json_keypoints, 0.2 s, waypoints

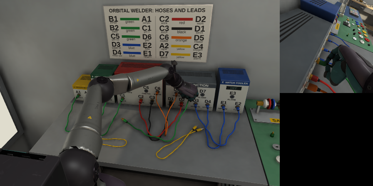R 758 -267 96, 32 0 -95, -1 -100 0, 0, tips 12 38 105, 18 55 110, 6 45 63, -10 43 56, -22 41 51. Base. Camera -268 -260 761, 83 21 -53, 21 -98 -5
{"arm": {"points": [719.9, -266.7, 209.8, 758.5, -257.1, 96.1, 758.2, -277.1, 96.1], "thumb": [12.3, 38.2, 104.8], "index": [18.5, 54.6, 109.7], "middle": [6.5, 45.1, 63.0], "ring": [-10.1, 42.6, 56.0], "little": [-22.2, 41.3, 50.8]}, "base": [0.0, 0.0, 0.000]}

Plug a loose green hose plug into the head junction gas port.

{"arm": {"points": [728.1, -261.0, 209.5, 767.2, -250.7, 96.1, 767.3, -271.5, 96.2], "thumb": [19.2, 53.9, 95.7], "index": [22.9, 34.9, 95.3], "middle": [6.4, 45.2, 63.6], "ring": [-10.2, 42.8, 55.8], "little": [-21.7, 41.4, 51.3]}, "base": [0.1, 0.1, 0.000]}
